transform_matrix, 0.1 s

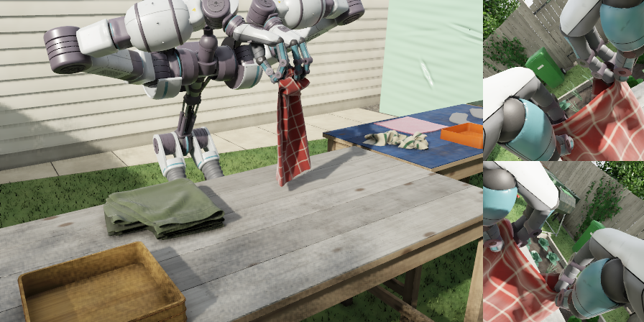R 711 -71 1198, 25 11 -96, 71 65 26, 0, tips 22 58 152, 30 75 154, 6 59 152. L 657 46 1188, 24 11 -96, -96 -13 -25, 0, tips 23 -50 151, 29 -70 154, 6 -70 153. Base. Camera 1739 -795 1383, -81 48 -33, 51 86 -2
right matrix: -0.657 0.713 0.246 0.711 0.750 0.652 0.112 -0.071 -0.080 0.258 -0.963 1.198; gripper: 0.000; thumb: 0.022 0.058 0.152; index: 0.030 0.075 0.154; middle: 0.006 0.059 0.152
left matrix: 0.150 -0.959 0.241 0.657 -0.986 -0.126 0.114 0.046 -0.078 -0.255 -0.964 1.188; gripper: 0.000; thumb: 0.023 -0.050 0.151; index: 0.029 -0.070 0.154; middle: 0.006 -0.070 0.153
base: 0.000 0.000 0.000

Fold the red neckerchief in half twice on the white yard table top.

right matrix: -0.595 0.759 0.262 0.692 0.799 0.594 0.093 -0.067 -0.085 0.265 -0.960 1.200; thumb: 0.025 0.083 0.139; index: 0.029 0.059 0.148; middle: 0.006 0.054 0.149
left matrix: 0.073 -0.963 0.258 0.649 -0.994 -0.050 0.095 0.055 -0.078 -0.263 -0.962 1.190; thumb: 0.025 -0.073 0.141; index: 0.029 -0.053 0.147; middle: 0.006 -0.063 0.150
